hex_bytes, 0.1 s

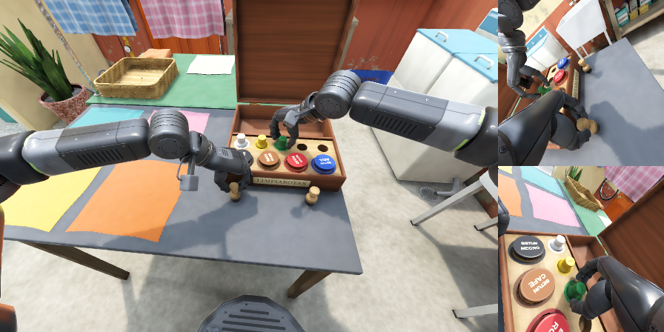R 97 395 435, -2 100 2, -57 -3 82, 38, tips 15 20 124, 24 73 126, 6 73 125, -10 41 65, -21 39 59. L -43 425 286, 0 100 0, -96 0 -29, 19, tips 15 -27 124, 24 -61 125, 7 -62 126, -10 -40 59, -21 -40 53. Base. Head 5 42. Camera 1283, -1 76 64, 100 1 0

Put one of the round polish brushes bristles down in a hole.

8008027DA8008008009B88008008008008008008008008008008008008008008007FF8007DA800800800F4C800800800800800800800800800800800800800800800800800800800800
